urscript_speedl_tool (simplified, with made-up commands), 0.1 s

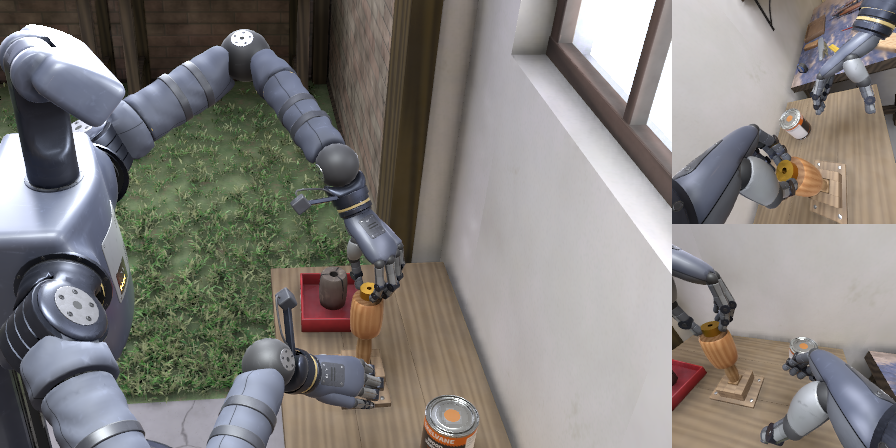R 46 949 918, 0 82 57, 100 0 0, 85, tips 15 -3 125, 21 96 125, 4 96 125, -12 97 122, -28 97 106. L 94 886 1071, 0 100 0, -70 0 71, 24, tips 15 -27 124, 21 -65 126, 4 -66 125, -12 -61 122, -28 -62 110. Base. Camera 1117, 2 57 82, 100 -4 0

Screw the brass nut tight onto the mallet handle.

right: speedl(in_tool([0.000, 0.000, 0.000, 0.00, 0.00, 0.00]), a=5)
right: rq_move(30)
right: set_thumb([0.000, 0.000, 0.000])
right: set_index([0.000, 0.000, 0.000])
right: set_middle([0.000, 0.000, 0.000])
right: set_ring([0.000, 0.000, 0.000])
right: set_little([0.000, 0.000, 0.000])
left: speedl(in_tool([0.000, 0.000, 0.000, -0.03, 0.00, 1.33]), a=5)
left: rq_move(231)
left: set_thumb([0.000, 0.000, 0.000])
left: set_index([0.000, 0.000, 0.000])
left: set_middle([0.000, 0.000, 0.000])
left: set_ring([0.000, 0.000, 0.000])
left: set_little([0.000, 0.000, 0.000])
set_base([0.000, 0.000, 0.00])
